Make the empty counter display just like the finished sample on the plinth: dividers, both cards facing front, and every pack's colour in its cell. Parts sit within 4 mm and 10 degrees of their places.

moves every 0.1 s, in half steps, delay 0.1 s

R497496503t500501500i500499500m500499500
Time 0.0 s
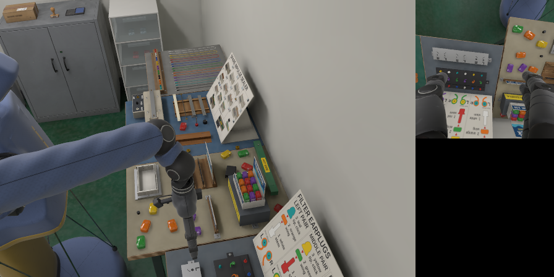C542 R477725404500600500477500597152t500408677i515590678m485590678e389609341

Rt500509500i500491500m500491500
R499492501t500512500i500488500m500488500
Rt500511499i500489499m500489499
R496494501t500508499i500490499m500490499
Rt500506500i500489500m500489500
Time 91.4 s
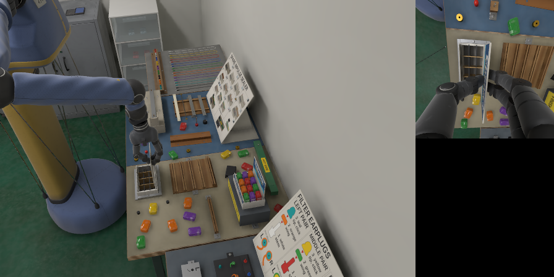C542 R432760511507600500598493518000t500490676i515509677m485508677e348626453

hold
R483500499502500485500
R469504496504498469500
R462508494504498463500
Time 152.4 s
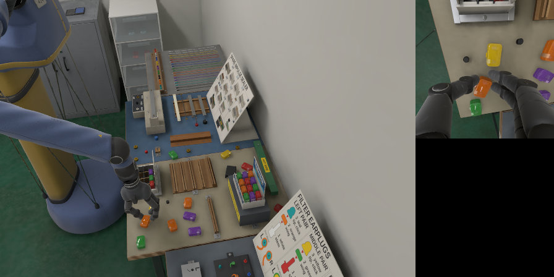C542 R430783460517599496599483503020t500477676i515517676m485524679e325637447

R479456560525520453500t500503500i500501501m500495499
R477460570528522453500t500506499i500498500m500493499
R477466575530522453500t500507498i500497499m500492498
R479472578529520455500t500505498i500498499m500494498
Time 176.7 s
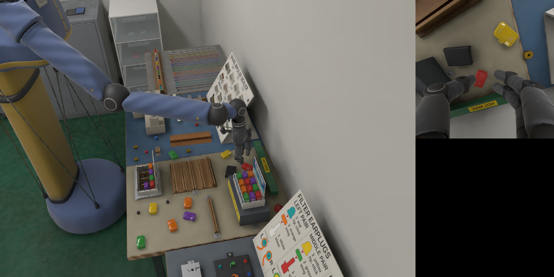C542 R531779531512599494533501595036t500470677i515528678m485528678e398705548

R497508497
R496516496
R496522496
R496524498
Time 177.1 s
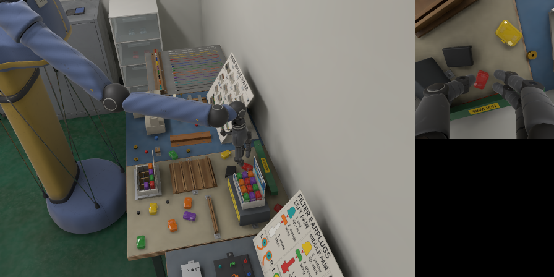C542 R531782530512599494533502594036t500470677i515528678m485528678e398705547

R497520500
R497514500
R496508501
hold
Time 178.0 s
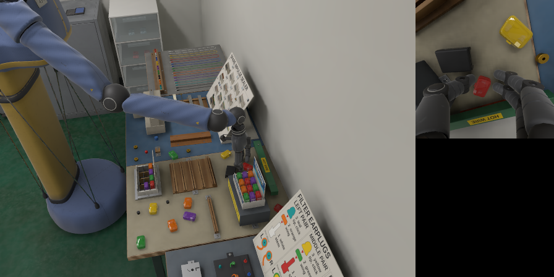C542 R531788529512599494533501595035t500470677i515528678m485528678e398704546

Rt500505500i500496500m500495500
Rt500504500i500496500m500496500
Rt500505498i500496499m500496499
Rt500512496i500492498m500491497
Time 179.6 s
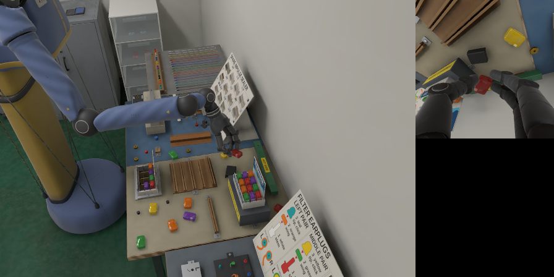C542 R516763527541587472548506588022t500477677i515519677m485524678e367725533

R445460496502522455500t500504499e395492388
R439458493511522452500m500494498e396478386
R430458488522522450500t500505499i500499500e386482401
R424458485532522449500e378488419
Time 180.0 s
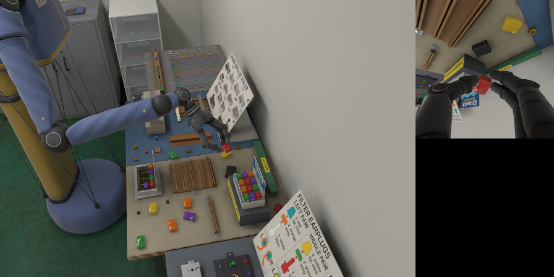C542 R504754525562570466561483577022t500477677i515519677m485523678e344724510

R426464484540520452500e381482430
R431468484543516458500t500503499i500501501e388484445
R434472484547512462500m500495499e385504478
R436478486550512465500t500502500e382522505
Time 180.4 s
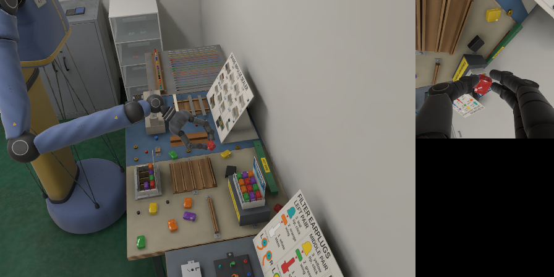C542 R491747522577557473560447560021t500477677i515519677m485524678e318721495

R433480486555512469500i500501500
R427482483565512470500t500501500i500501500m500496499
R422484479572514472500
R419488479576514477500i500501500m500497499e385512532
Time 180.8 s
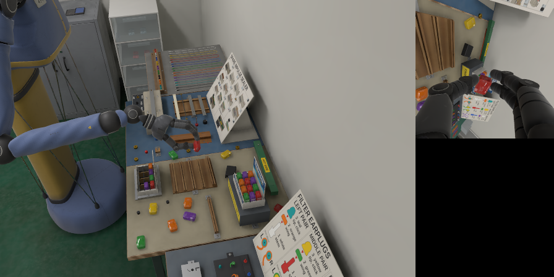C542 R474741518589545490546413518023t500476677i515520678m485523678e293726498

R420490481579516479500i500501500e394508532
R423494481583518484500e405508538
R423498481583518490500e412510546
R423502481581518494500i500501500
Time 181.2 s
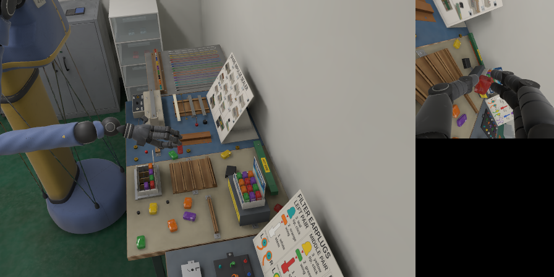C542 R457740514594534502532415458024t500476677i515521678m485523678e269729506

R417508481574516495500
R409514480560514497500
R402526479543510499500
R399540478524506500500t500502499
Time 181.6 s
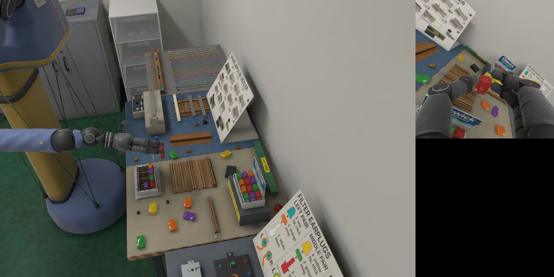C542 R438742510595530507523446419024t500476677i515522678m485523678e251730517

R407554485511502501500i500499500
R424570491
R448576496t500503499m500496499
R471574504t500504499i500499500m500495499
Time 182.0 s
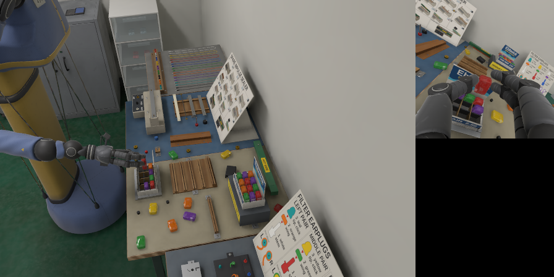C542 R420756506595529508522453415024t500476677i515521678m485523678e233726525

R488558505
R497536506m500496499
R501516504t500503499
R501504504t500502499
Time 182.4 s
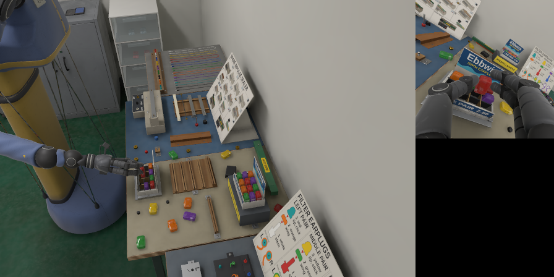C542 R417767507595529508522453415023t500477677i515521678m485524679e231727530

Ri500501500m500497499
Rt500501499
Rt500502499m500496499
Rt500504499i500499500m500495499
Rt500506498i500497499m500494498
R501498501m500493498
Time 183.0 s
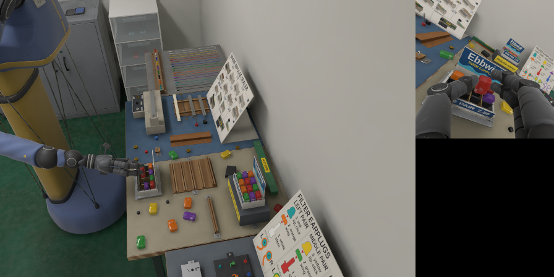C542 R418767507595529508522453415024t500476677i515521678m485523679e231727531

Rt500505499
Rt500504499m500494498
hold
Rt500503499i500501500m500495498
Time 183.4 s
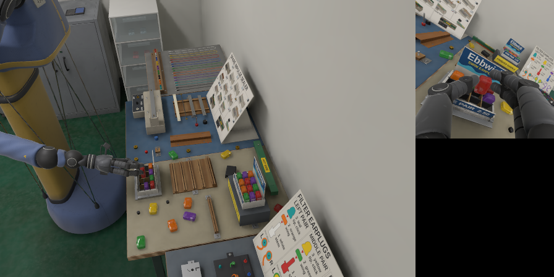C542 R418767507595529508522453415022t500477676i515519677m485523679e231727530

hold
R504504499500502508500i500501501
R509512498499504517500m500494498
R513516499499502514500t500504499i500499500e520496471
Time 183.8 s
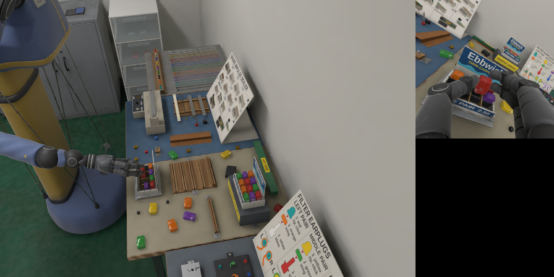C542 R418768507595532507522453414022t500477676i515520677m485524678e232727530

R514516501
R511514501i500499500
R508510503t500503499m500495499
R508508506i500501500
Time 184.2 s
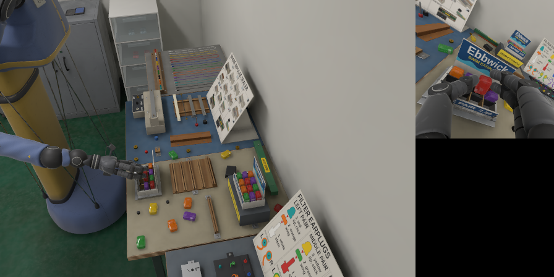C542 R421772506592537506524455414022t500477677i515519677m485523678e235728527

R508506509
R505502509t500502499m500495499
R500502506501500501500
R497504500510500499500
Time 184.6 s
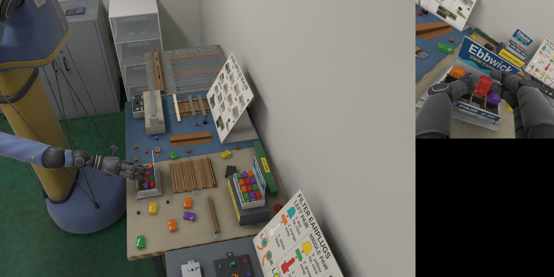C542 R423774507592538506524455414022t500477676i515520677m485524678e237729527

R495504494519498494500t500504499i500499500m500493498
R494504487524498491500
R492506485526498493500
R495502491517500495500m500494498
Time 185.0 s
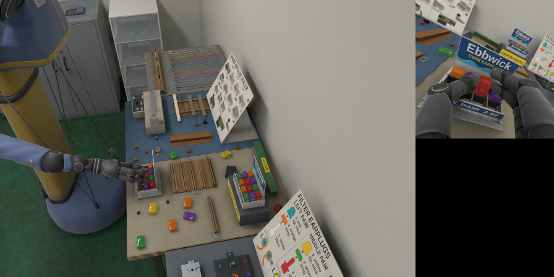C542 R422775506594533511524465410022t500477676i515520677m485524678e237729527

R499498499
Rt500503499i500501500
R499498501
hold
hold
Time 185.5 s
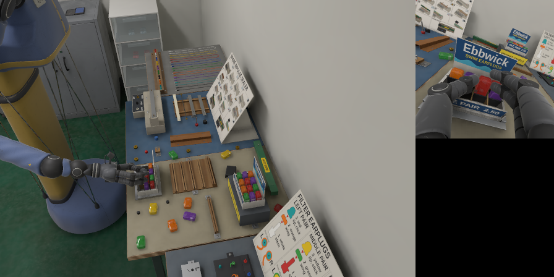C542 R421776505594530514523471407022t500477676i515520677m485523678e238730528

Rt500504499i500499500
R499498501m500494498
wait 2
Rt500503499m500496499
Rt500501500m500498500
Rt500499500i500501500m500501500
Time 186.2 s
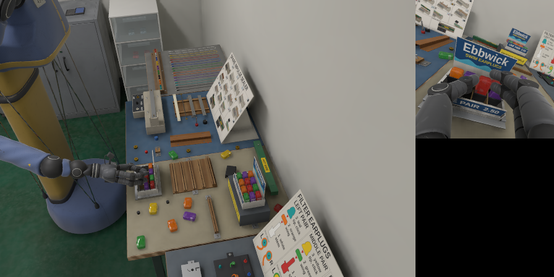C542 R421776505594530514523471407022t500477677i515519677m485523678e238730527

Rt500498500i500503500m500502500
Rt500497500i500504500m500503500
Rt500496500i500504500m500503500
Rt500497500i500504501
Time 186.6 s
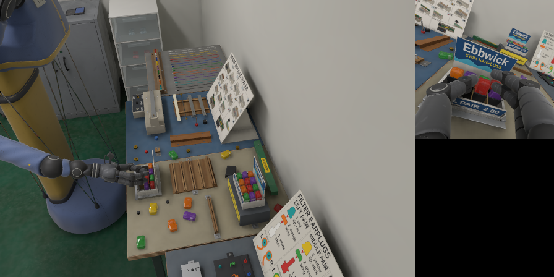C542 R421776505594530514523471407028t500474677i515522677m485526679e238730527

Ri500504501
hold
R499494501i500502500m500500499
R496488501
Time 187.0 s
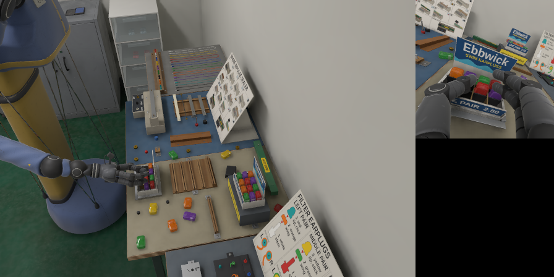C542 R421776505594530514523471407033t500472677i515526678m485528679e238730527

R492470500
R490448501
R493420501
R499398501
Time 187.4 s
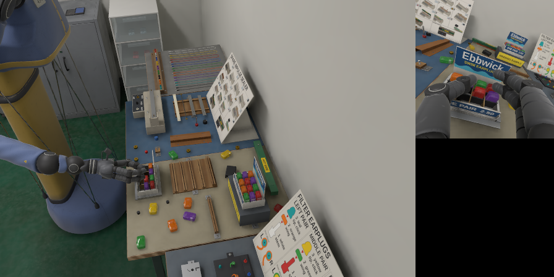C542 R420768504594530514523471407033t500472677i515527678m485527678e235728527

R503388503
R504384502
R504384502e498470450
R504384502e500468446
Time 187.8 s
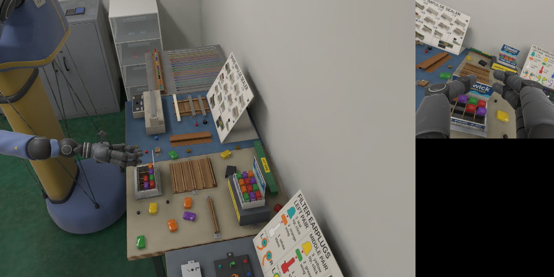C542 R420746504594531514523471407033t500472677i515527678m485527678e233723521

R503386500e505470449
R504386502
R504384502
R503384503
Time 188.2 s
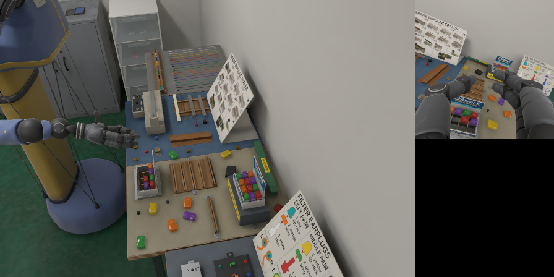C542 R421718504594531514523471407033t500472677i515527678m485527678e233716509

R503388503
R503396503
R503420503
R503450503
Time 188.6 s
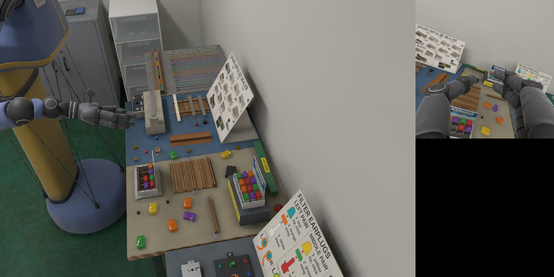C542 R421695504594530514523471407033t500472677i515527678m485527678e237708496

R500478503
R500492503
hold
hold
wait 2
